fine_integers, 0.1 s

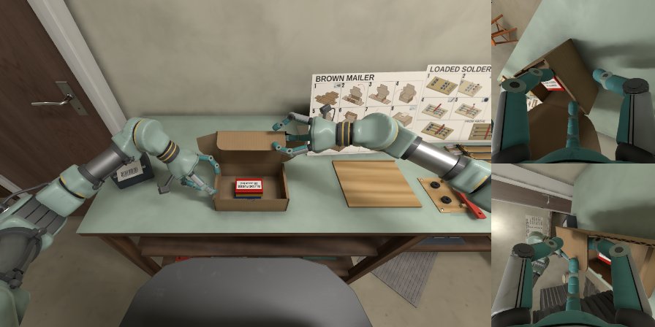R 543 -93 1072, 34 88 -34, -36 -21 -91, 35, tips 0 -26 146, 22 13 146, -21 14 146. L 490 115 928, -1 -57 -82, 1 82 -57, 70, tips 0 43 147, 37 -21 147, -37 -21 146. Base. Head 0 49. Camera 101 -1 1461, 66 0 -75, 0 -100 0
54270,-9329,107201,-18254,5926,-686,3531,0,-2618,14642,2214,1259,14634,-2125,1376,14602,48950,11453,92766,-259,-29957,9296,6958,0,4302,14664,3699,-2146,14654,-3697,-2116,14638,0,0,0,11,8485

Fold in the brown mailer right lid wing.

54671,-9583,107926,-17705,7524,906,3415,0,-2609,14643,1963,707,14456,-1991,2099,14709,48919,11586,91577,-163,-30076,8922,6893,0,4244,14668,3914,-1115,14734,-4088,-1237,14639,-11,0,0,17,8484
